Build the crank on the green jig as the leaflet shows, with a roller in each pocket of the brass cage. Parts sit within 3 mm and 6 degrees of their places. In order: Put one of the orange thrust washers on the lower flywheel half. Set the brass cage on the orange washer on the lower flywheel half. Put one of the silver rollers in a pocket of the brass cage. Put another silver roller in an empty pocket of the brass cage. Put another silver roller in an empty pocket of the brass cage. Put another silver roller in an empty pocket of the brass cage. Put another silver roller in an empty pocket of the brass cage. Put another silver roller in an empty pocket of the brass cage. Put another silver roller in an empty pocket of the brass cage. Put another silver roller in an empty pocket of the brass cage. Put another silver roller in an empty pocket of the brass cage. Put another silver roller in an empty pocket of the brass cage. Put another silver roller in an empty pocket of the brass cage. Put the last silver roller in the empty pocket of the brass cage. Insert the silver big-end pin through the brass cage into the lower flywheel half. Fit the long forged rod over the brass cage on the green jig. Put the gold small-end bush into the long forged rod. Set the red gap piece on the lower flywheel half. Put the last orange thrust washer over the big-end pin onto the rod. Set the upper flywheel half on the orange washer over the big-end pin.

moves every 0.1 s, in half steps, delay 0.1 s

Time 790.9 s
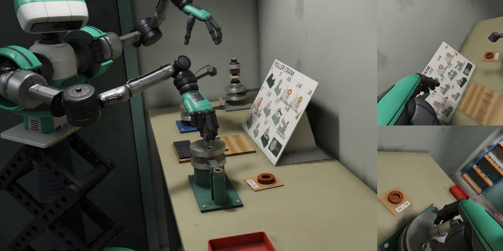C519 R505622596501600498546498411035t515522624i525572625m506573625r490542558l478540553e421585574 L509567690500600500408500539096t515512623i521394624m504394625r487393622l472396602e456565765

Ri499502500m500503500r500500504l500499504
Rm500498500r500499503
Rr500500502l500500502
Rr500500502
Rr500500502
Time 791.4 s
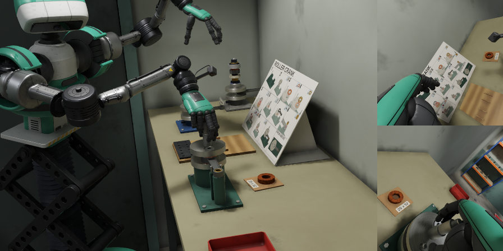C519 R505622596501600498546498411040t514519625i524574625m506574625r490541564l478539558e421585574 L509567690500600500408500539096t515512623i521394624m504394625r487393622l472396602e456565765

Rr500500502l501500501
R500498500l501500501
R500482500
R500460500r500499501l500500501
R500434500
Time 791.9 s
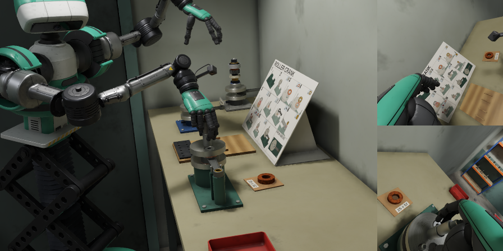C519 R505619595501600498545498411040t514519625i524574625m506574625r490541565l479539559e421584574 L509567690500600500408500539096t515512623i521394624m504394625r487393622l472396602e456565765

R500416500
R488408491
R473412478e489458476
R452426459e469454451
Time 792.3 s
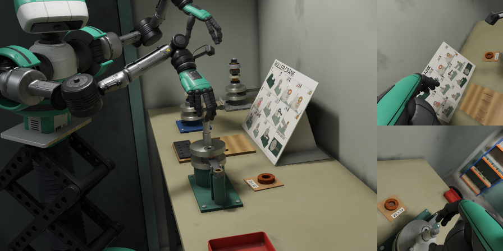C519 R503602594501600498546498411040t514519625i524574625m506574625r490540566l478539560e421577572 L509567691500600500408500539096t515512623i521394624m504394625r487393622l472396602e456565765

R435442446e449448431
R428464440e438450427
R430480443e431456432
R444496455e442468449
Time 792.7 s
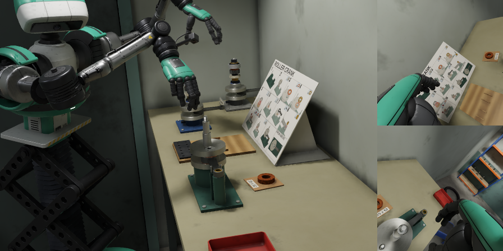C519 R490593583501600498546497411040t514519625i524574625m506574625r490540566l478539560e410567559 L509567690500600500408500539096t515512623i521394624m504394625r487393622l472396602e456565765

R461510470e454474464
R479514483e476486483
Re489492493
hold
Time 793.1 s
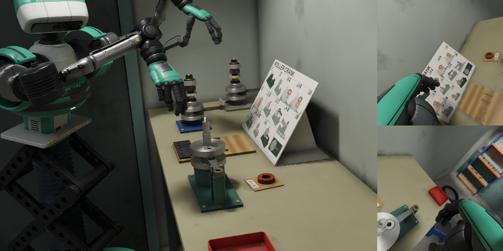C519 R484595578501600498546498411040t514519625i524574625m506574625r490540566l478539560e403564554 L509567690500600500408500539096t515512623i521394624m504394625r487393622l472396602e456565765

hold
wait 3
R500502497
hold
hold
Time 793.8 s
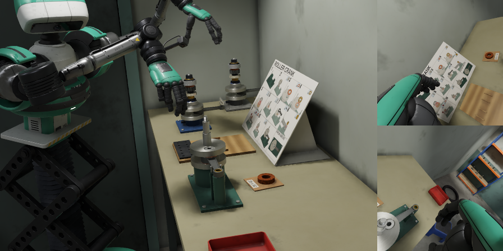C519 R484595578501600498546498411040t514519625i524574625m506574625r490540566l478539560e403564554 L509567690500600500408500539096t515512623i521394624m504394625r487393622l472396602e456565764

hold
hold
hold
hold
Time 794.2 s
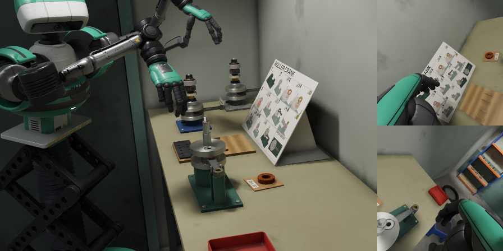C519 R485595578501600498546498411040t514519625i524574625m506574625r490540566l478539560e403564554 L509567690500600500408500539096t515512623i521394624m504394625r487393622l472396602e456565764

hold
hold
hold
hold
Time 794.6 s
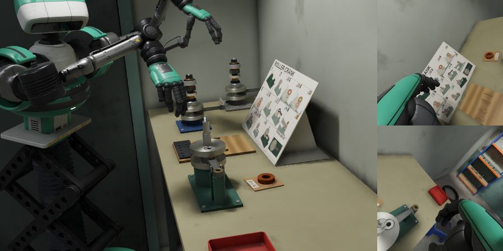C519 R485595578501600498546498411040t514519625i524574625m506574625r490540566l478539560e403564554 L509567690500600500408500539096t515512623i521394624m504394625r487393622l472396602e456565764

done
